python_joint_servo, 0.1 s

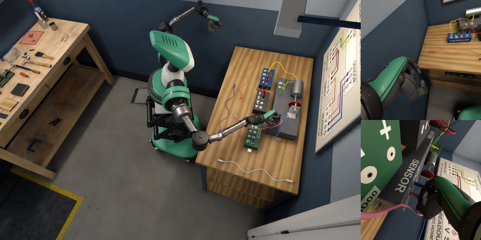R joints 100 76 -96 100 28 -19 -12, 680 -398 111, 79 -49 -37, 54 84 3, 0, tips 18 37 106, 20 53 108, 6 45 63, -10 42 57, -22 41 51. L joints 131 101 -86 116 102 -82 29, 419 389 229, 0 -34 -94, -100 -8 3, 9, tips 17 -30 107, 18 -64 108, 6 -43 75, -10 -40 66, -22 -39 60. Torso joints 181. Base. Camera 127 -993 1347, -4 50 -86, 99 -11 -11
right.servo_j([1.745, 1.332, -1.671, 1.746, 0.494, -0.330, -0.201])
right.gripper.move(0.000)
right.move_thumb(0.018, 0.037, 0.106)
right.move_index(0.020, 0.053, 0.108)
right.move_middle(0.006, 0.045, 0.063)
right.move_ring(-0.010, 0.042, 0.057)
right.move_little(-0.022, 0.041, 0.051)
left.servo_j([2.288, 1.764, -1.495, 2.019, 1.781, -1.440, 0.511])
left.gripper.move(0.009)
left.move_thumb(0.017, -0.030, 0.107)
left.move_index(0.018, -0.064, 0.108)
left.move_middle(0.006, -0.043, 0.075)
left.move_ring(-0.010, -0.040, 0.066)
left.move_little(-0.022, -0.039, 0.060)
torso.move(0.181)
base.move(0.000, 0.000, 0.000)

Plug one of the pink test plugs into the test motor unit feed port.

right.servo_j([1.740, 1.329, -1.674, 1.741, 0.494, -0.328, -0.198])
right.gripper.move(0.003)
right.move_thumb(0.017, 0.033, 0.107)
right.move_index(0.018, 0.061, 0.108)
right.move_middle(0.006, 0.044, 0.072)
right.move_ring(-0.010, 0.040, 0.065)
right.move_little(-0.021, 0.039, 0.058)
left.servo_j([2.288, 1.761, -1.496, 2.018, 1.780, -1.440, 0.512])
left.move_middle(0.006, -0.044, 0.075)
left.move_little(-0.021, -0.039, 0.060)
